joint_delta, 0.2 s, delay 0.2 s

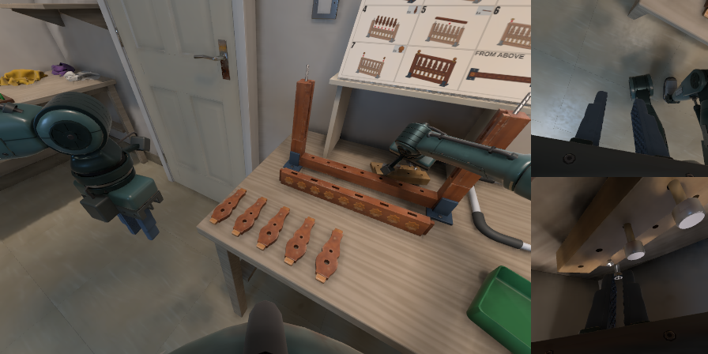R joints 83 47 -95 66 41 -67 -92, 660 -477 60, 49 -56 -67, 78 62 5, 9. L joints 113 61 -105 128 102 -87 -133, 345 225 133, -1 0 -100, -32 -95 1, 28. Torso joints 255. Base. Head 0 40. Camera 114 0 453, 77 0 -64, 0 -100 0

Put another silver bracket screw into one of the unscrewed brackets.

R492558475704290377727491 B500500500
